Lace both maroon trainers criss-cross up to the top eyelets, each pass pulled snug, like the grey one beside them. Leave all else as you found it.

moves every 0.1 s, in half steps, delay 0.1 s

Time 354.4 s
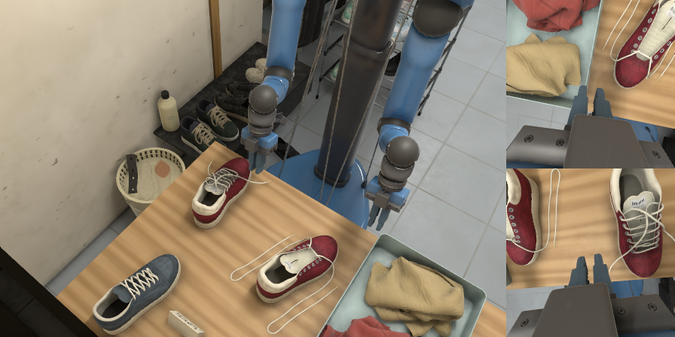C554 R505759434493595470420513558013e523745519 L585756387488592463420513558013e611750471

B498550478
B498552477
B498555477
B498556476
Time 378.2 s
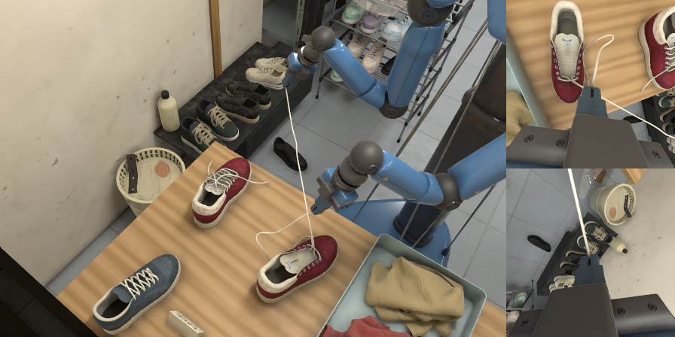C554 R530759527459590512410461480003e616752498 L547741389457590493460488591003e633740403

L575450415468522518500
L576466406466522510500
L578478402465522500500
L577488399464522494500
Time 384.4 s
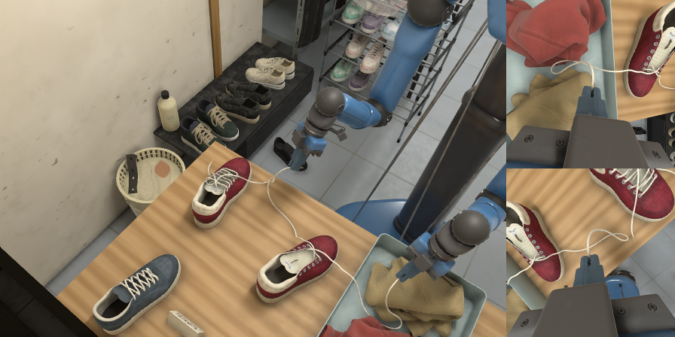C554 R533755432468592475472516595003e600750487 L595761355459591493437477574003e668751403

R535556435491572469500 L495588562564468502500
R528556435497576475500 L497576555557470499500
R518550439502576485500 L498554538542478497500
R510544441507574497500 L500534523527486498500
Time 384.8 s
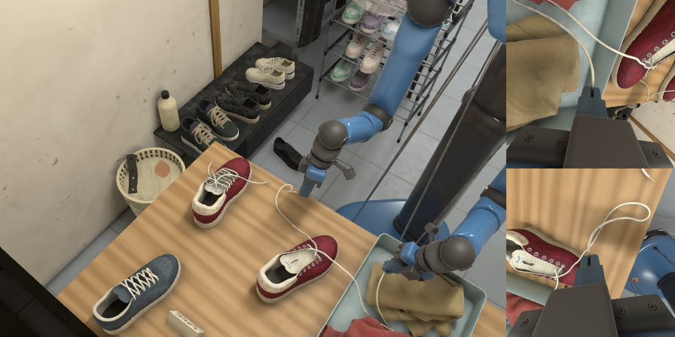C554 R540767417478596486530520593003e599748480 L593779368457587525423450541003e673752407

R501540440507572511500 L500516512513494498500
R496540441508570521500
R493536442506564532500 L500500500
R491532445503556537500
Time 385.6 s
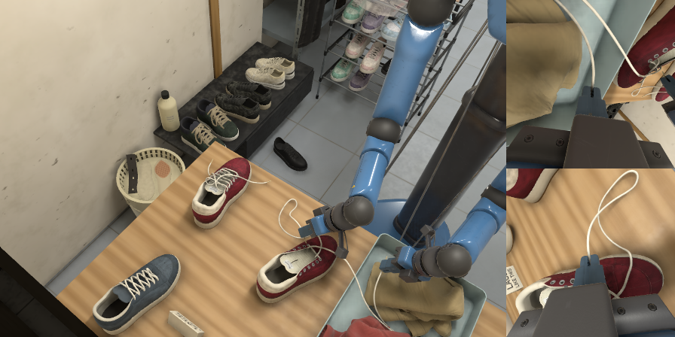C554 R538782396450584519581538545003e598741458 L593782370457585530421448533003e674752407

R499498502499500502500
hold
hold
R500498500511506505500
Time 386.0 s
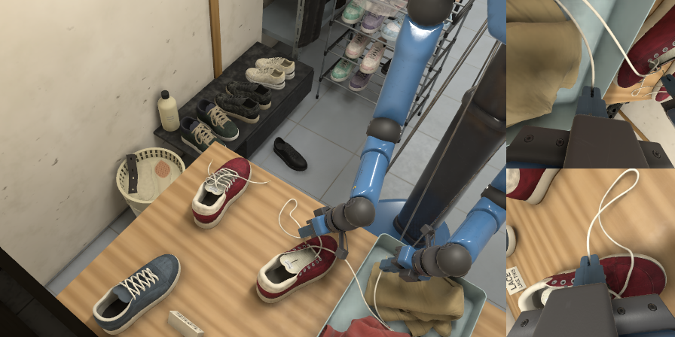C554 R538782396449584519581539545003e598741458 L593782371457585530421448533003e674752407

R501498498522512511500
R504496498527512514500
R504496498527512514500
R504496498524514515500
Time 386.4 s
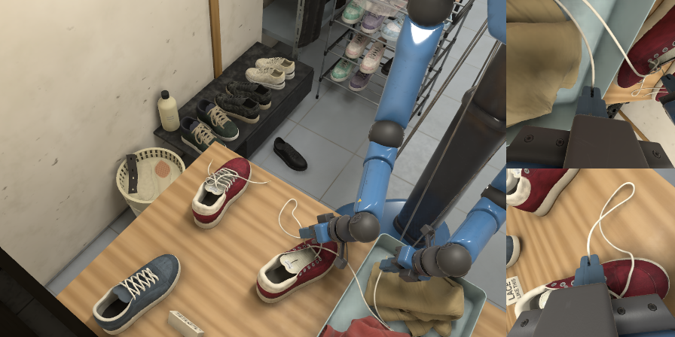C554 R539781395445575536581538545003e598736451 L593782370457585530421448533003e674752407

R504496498522512513500
R501500498514506508500
R499506497
R499508497
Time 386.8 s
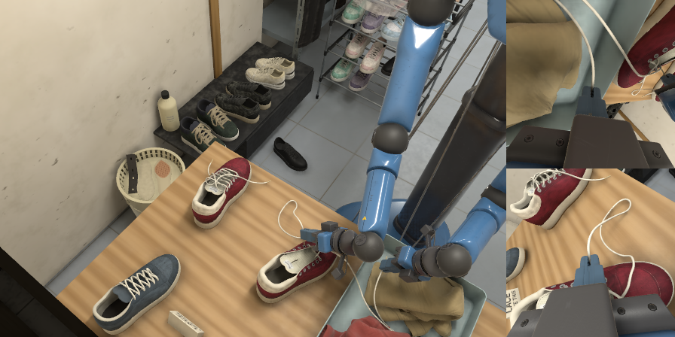C554 R539781395442565549581539544003e597729441 L593782370457585530421448533003e674752407

R499506497
R500506496
R500506493497500498500
R501506491490496494500
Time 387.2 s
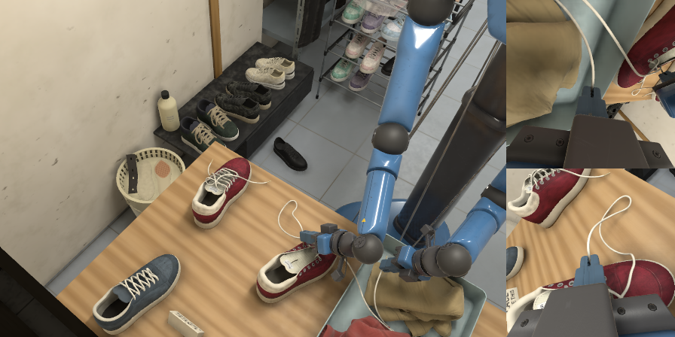C554 R539783394442566548581539544003e596728440 L593782370457585530421448533003e674752407

R500508493485492491500
R500508496490494494500
R501506494497498498500
R501506491
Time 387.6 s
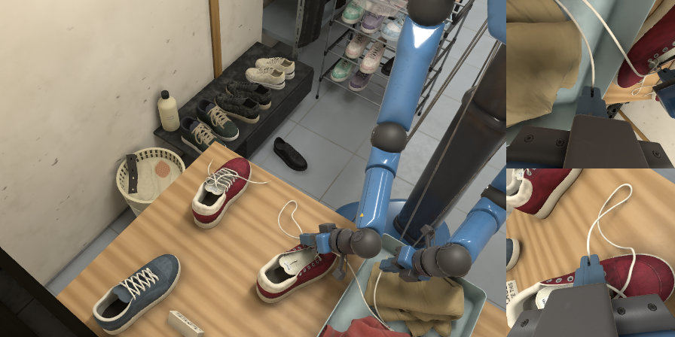C554 R539784392444571541581539544003e597731443 L593782371457585530421448533003e674752407

R501506491497498498500
R499506495485494493500
R497504501478490489500
R498504503485492491500
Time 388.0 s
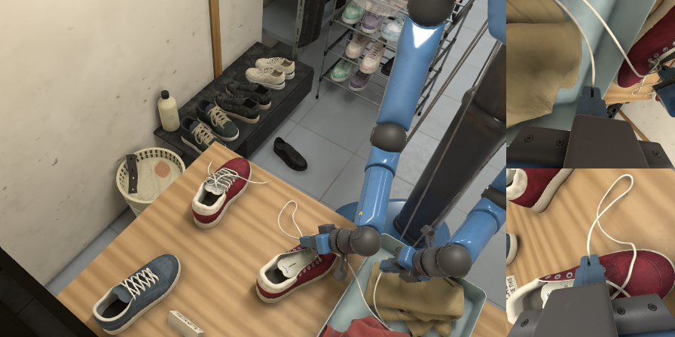C554 R539786391446578532581539544003e597734447 L593782370457585530421448533003e674752407

R498502503
hold
hold
R500500500500500500510
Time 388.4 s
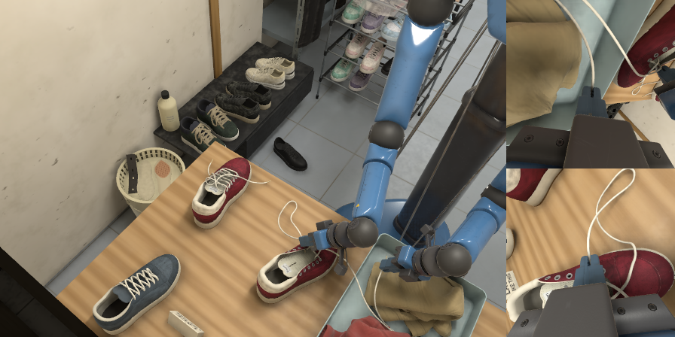C554 R539786391446579530581538544003e597735449 L593782370457585530421448533003e674752407

hold
hold
hold
R502498501
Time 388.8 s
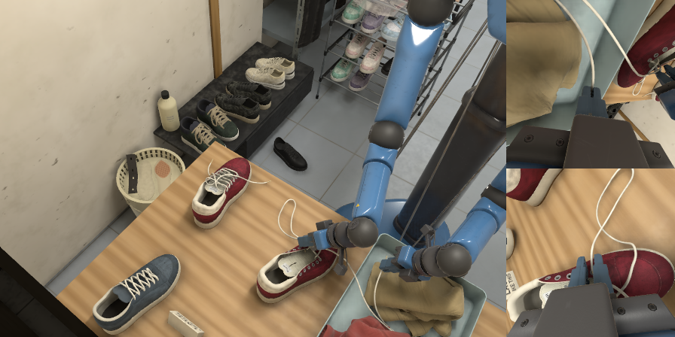C554 R539786391447579529581538544013e597735449 L593782371457585530421448533003e674752407

R506480509499498497500
R509462520499492490500
R508458537498476473500
R506462555496460456500
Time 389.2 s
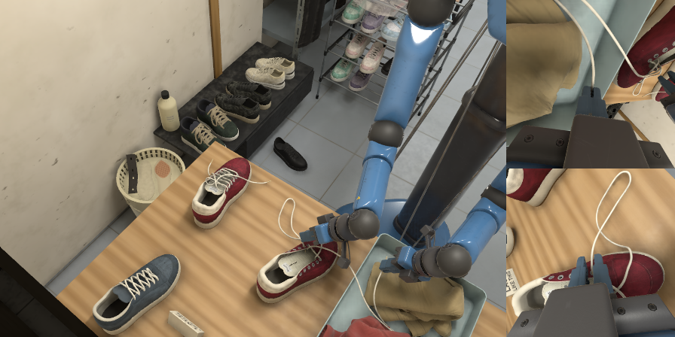C554 R540780394450583526581534548013e598737452 L593782370457585530421448533003e674752407

R506466564491446453500 L489490498495494492500
R505468566484436457500 L475480494490486482500
R506474564480430464500 L457468490483472474500
R509484562477428472500 L442458488476458467500
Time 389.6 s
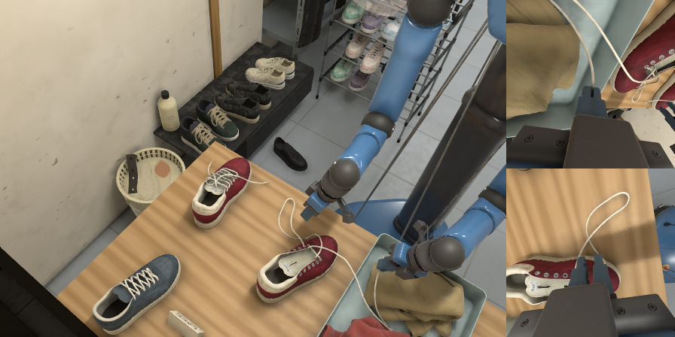C554 R541773408474597501561515578013e597744468 L590779370463590523415457529003e671751405

R516500563471426478500 L435460491472444469500
R520516564466428482500 L434472493472436476500
R525532562463436484500 L438490498474434482500
R529544560458446484500 L442504502475434487500
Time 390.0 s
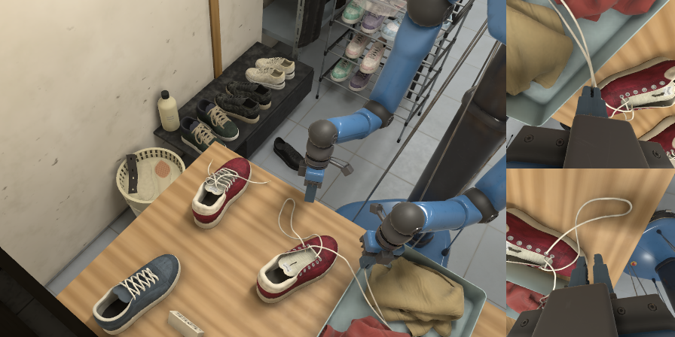C554 R546775423501594466511533594013e603750489 L574772368483598488402482489003e652748401

R524538545464462490500 L446518505473436495500
R517524526474478496500 L447528506471438498500
R510512511487490499500 L449532507469442505500
R504506505496498500500 L449532507466448510500
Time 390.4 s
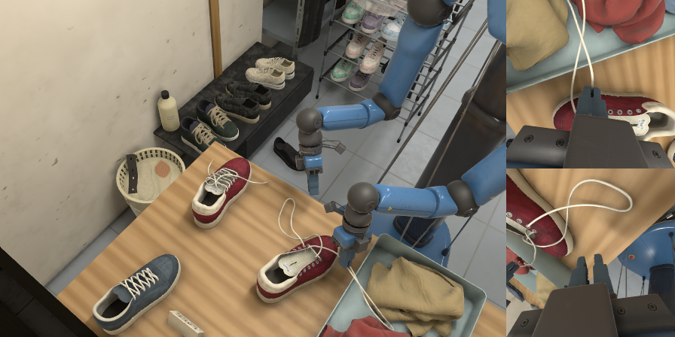C554 R550781430513585450496551586013e610752496 L563776369496593465414479454003e642745403

L458526507469462512500
R500498500500500500500 L471516506478476510500
L487508502489486507500
L497504501
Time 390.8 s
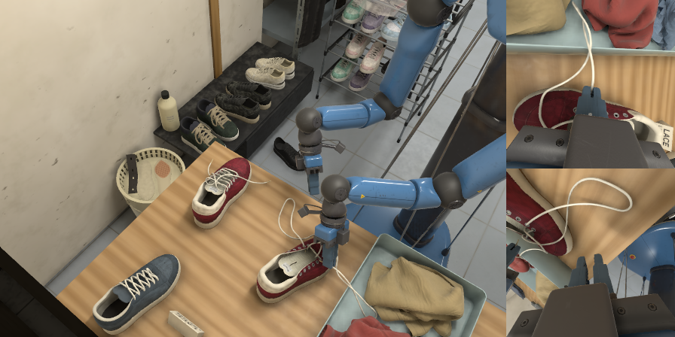C554 R550781431514585449495552585013e611752496 L555781370501584446431462439003e634741408

R501500498
hold
hold
hold
L501498503491496492500
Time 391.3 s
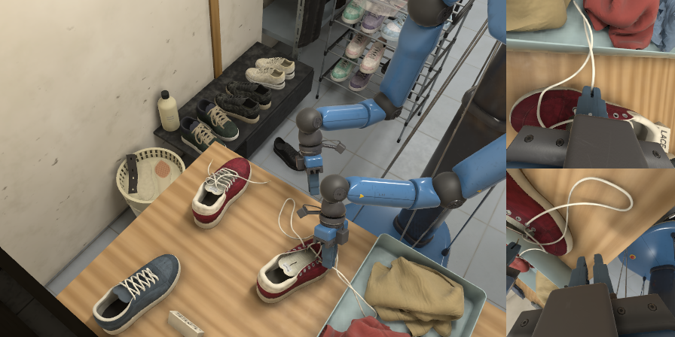C554 R550782430514585449495552585013e611752496 L555782370501584446431461439003e634741407

L502496504482490484500
L501496505479486480500
L500496507479486480500
L499496509480488483500
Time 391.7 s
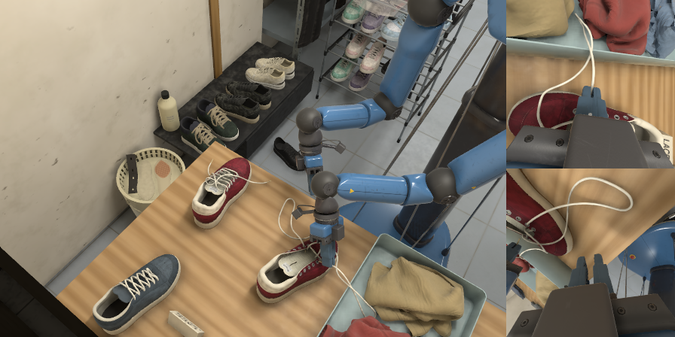C554 R550781430514585449495552585013e611752496 L555781371513577438431461438003e628737409

L500498507482490484500
L500500504487494490500
L497504501
L497506498
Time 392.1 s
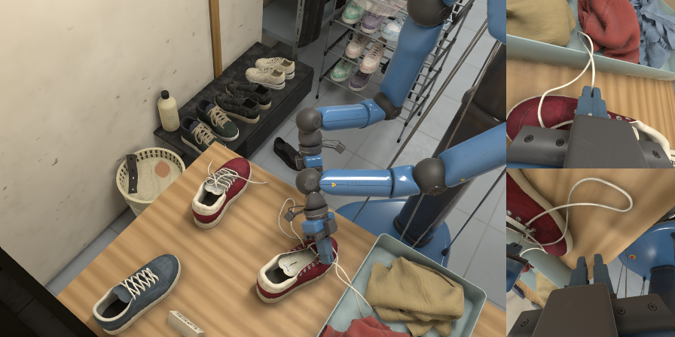C554 R550782431514585449495552585013e611752496 L555781372526566429432461439003e619731412

L496506500
L496506502
L495506504502500501500
L493506503508504507500
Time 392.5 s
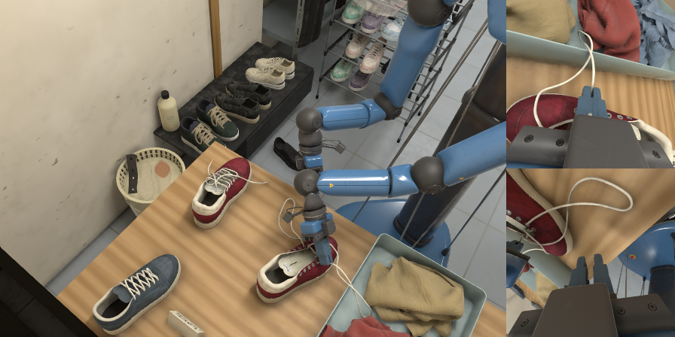C554 R550781430514585449495552585013e611752496 L554782372526566429432461439003e618730412

L495508501513506510500
L495508501511506509500
L493506503
L492506505
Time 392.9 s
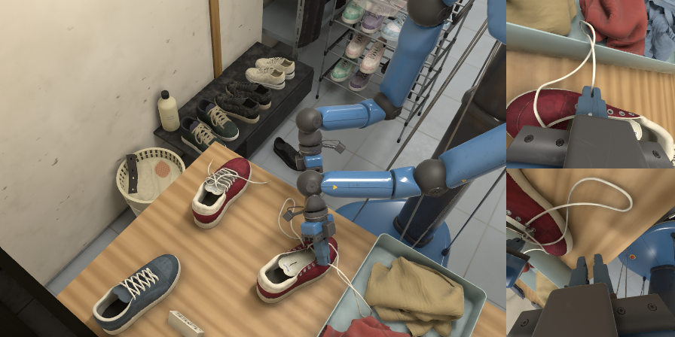C554 R550781430514585449495552585013e611752496 L553784373519572433432461438003e620732411

L492506505503502502500
L497506501512506512500
L502504497517510518500
L502502497513508513500
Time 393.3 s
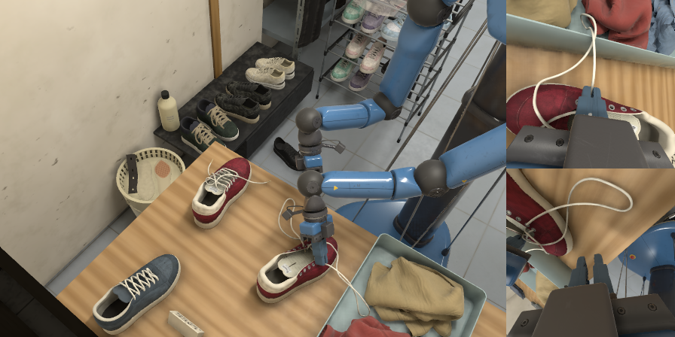C554 R550782431514585449495552585013e611752496 L551786373513577437432461438003e625735410

hold
hold
hold
L500500500500500500510
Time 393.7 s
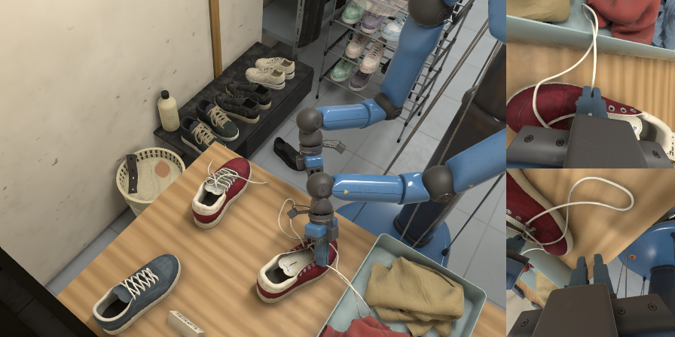C554 R550781430514585449495552585013e611752496 L552786373509580440432461438003e626736410

hold
hold
hold
L500500500
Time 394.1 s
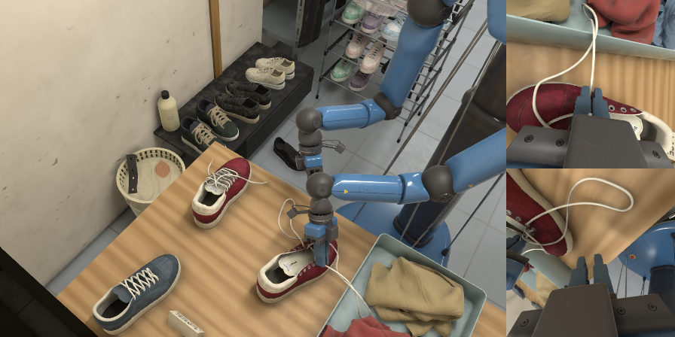C554 R550781431514585449495552585013e611752496 L552786373509580440432461438013e626736410

hold
L502496501
L510480503504502498500
L521462504509508496500
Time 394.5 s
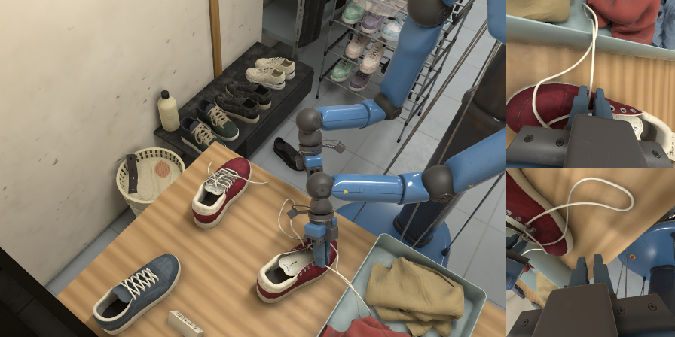C554 R550782431514585449495552585013e611752496 L552785373509580440431461438013e627737410

L541458494527526493500
L557462488544544489500
L564466483547556491500
R499498497502502501500 L567468482545566499500
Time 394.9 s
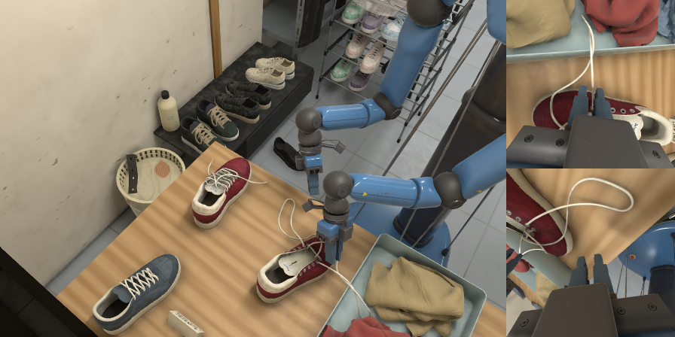C554 R550781431514585449495552585013e611752496 L561776372501592460416479450013e639743405

R493488489512508503500 L565476486540572508500
R484476476526518504500 L565486490534572514500
R475462457538530511500 L567502494530572520500
R468452436542536523500 L568518497529572525500
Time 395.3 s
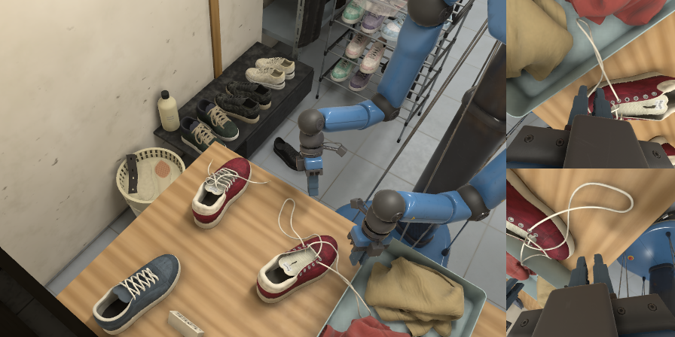C554 R548779428509590456500544590013e607751494 L574772369484598488402482489013e652748401

R477458425535506535500 L567534501528564531500
R491476422527464540500 L564544506528552535500
R500496434520436536500 L549536508519534530500
R506506448517424526500 L530522509510520522500
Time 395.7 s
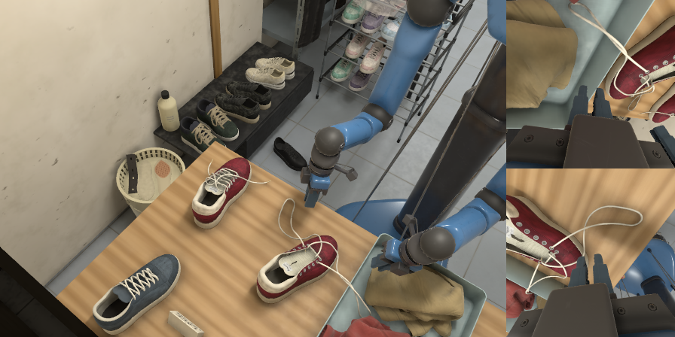C554 R543771412485597481495519598013e599748479 L589779369463590522414458528013e669751404

R507512457517420522500 L514512508505510510500
R507512457517420522500
R508514456518422520500 L498500499500500500500
R508514456518422520500
